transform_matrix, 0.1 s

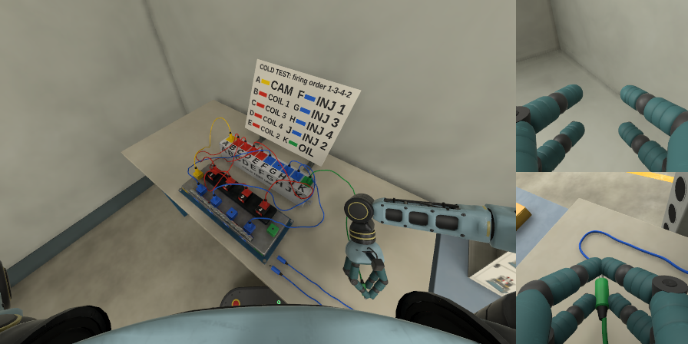R 154 -294 911, -76 -6 -64, 8 98 -19, 0, tips 19 -5 130, 19 5 130, -19 12 132, -19 -12 131. L 498 409 1521, 65 -14 75, 61 -49 -62, 30, tips 19 23 131, 19 -24 131, -19 -24 131, -19 23 131. Base. Head -2 52. Camera 128 -2 1469, 61 -2 -79, -4 -100 0
right matrix: -0.642 0.079 -0.762 0.154 0.196 0.978 -0.065 -0.294 0.741 -0.191 -0.644 0.911; gripper: 0.000; thumb: 0.019 -0.005 0.130; index: 0.019 0.005 0.130; middle: -0.019 0.012 0.132; ring: -0.019 -0.012 0.131
left matrix: -0.450 0.613 0.649 0.498 -0.861 -0.490 -0.135 0.409 0.235 -0.620 0.748 1.521; gripper: 0.030; thumb: 0.019 0.023 0.131; index: 0.019 -0.024 0.131; middle: -0.019 -0.024 0.131; ring: -0.019 0.023 0.131
base: 0.000 0.000 0.000
head: -0.036 0.909

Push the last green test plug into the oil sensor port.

right matrix: -0.756 0.167 -0.632 0.180 0.284 0.955 -0.088 -0.251 0.589 -0.246 -0.770 0.921; thumb: 0.019 0.003 0.126; index: 0.019 -0.009 0.122; middle: -0.019 -0.008 0.122; ring: -0.019 0.008 0.122
left matrix: -0.451 0.612 0.649 0.498 -0.861 -0.490 -0.136 0.410 0.235 -0.621 0.748 1.521; gripper: 0.031; middle: -0.019 -0.023 0.131
head: -0.034 0.909
